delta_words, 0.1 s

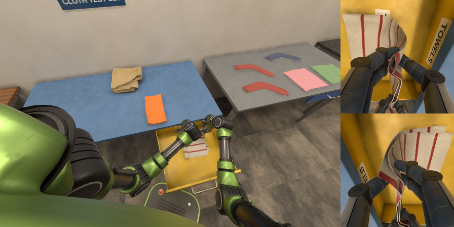R 241 815 434, -13 99 7, 24 10 -97, 0, tips 0 -7 146, 12 4 148, -12 5 147. L 115 814 402, 7 99 13, -24 -11 96, 0, tips 0 6 146, 12 -5 147, -12 -5 147. Base. Head 20 55. Camera 1633, 0 82 57, 100 0 0

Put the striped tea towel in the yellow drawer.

R left 3 down 15 away 10 tipaway 0t500533478i500473483m500475485 L left 4 down 16 away 10 tipaway 0t500467478i500526485m500526485 B500500500
